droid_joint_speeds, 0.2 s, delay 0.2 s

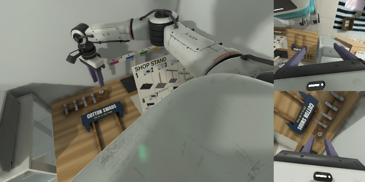R joints 89 30 -100 64 -86 80 -62, 588 -227 123, 1 1 -100, 100 9 1, 45. L joints 153 39 -112 104 140 -100 60, 329 175 462, 0 0 -100, 0 100 0, 128. Torso joints 390. Base. Head -46 50. Camera 124 -55 575, 45 -46 -76, -72 -70 0

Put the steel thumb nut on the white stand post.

[-0.07, -0.04, -0.01, -0.08, -0.02, -0.06, -0.04, 0.65, 0.00, 0.00, 0.00, 0.00, 0.00, 0.00, 0.00, 0.00, 0.000, 0.000, 0.000, 0.00, 0.00, 0.00]
